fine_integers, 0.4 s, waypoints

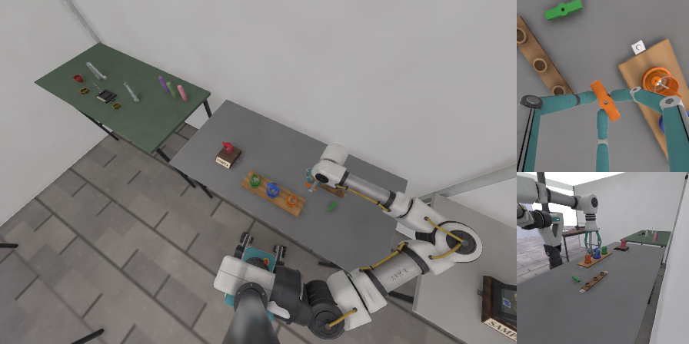R 516 -140 116, 0 0 -100, -32 95 0, 22, tips 0 -16 199, 16 9 200, -15 8 199. Base. Camera 138 12 942, 40 14 -91, 33 -95 -1
51591,-13972,11572,-5064,30968,-15,2178,0,-1630,19905,1625,923,19955,-1492,788,19887,0,0,0

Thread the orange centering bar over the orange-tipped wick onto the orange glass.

44744,-8425,13624,-5229,30945,-2,326,0,-1063,19747,760,459,19652,-873,545,19678,-2,6,1
